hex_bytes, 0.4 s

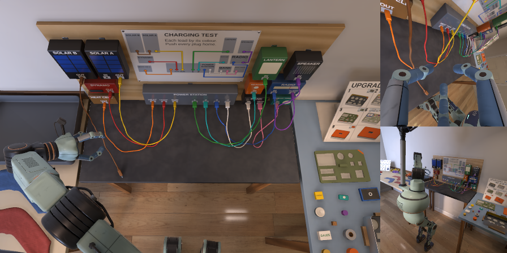R -323 926 295, 73 56 40, 66 -39 -65, 45, tips 0 -31 146, 26 15 146, -27 15 146. Base. Camera 1877, 1 94 35, 100 -1 0

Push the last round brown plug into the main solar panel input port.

4F987496C56F6679FAADC800800800800800800800800800800800800
